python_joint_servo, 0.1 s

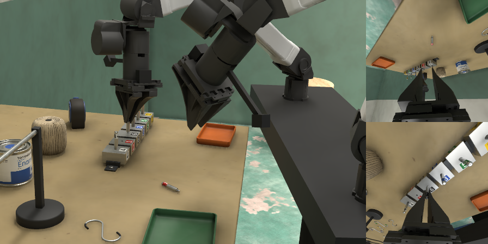R joints 31 54 49 72 80 -86, 499 -54 68, -2 18 -98, -89 -45 -7, 7. L joints 16 -11 129 28 72 -24, 356 177 139, 44 -44 -78, 71 70 0, 24. Camera 419 1121 461, -4 -95 -32, -100 2 4
right.servo_j([0.541, 0.947, 0.852, 1.264, 1.405, -1.501])
right.gripper.move(0.007)
left.servo_j([0.285, -0.201, 2.244, 0.488, 1.263, -0.412])
left.gripper.move(0.024)

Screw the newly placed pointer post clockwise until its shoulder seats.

right.servo_j([0.541, 0.948, 0.852, 1.198, 1.429, -1.082])
right.gripper.move(0.000)
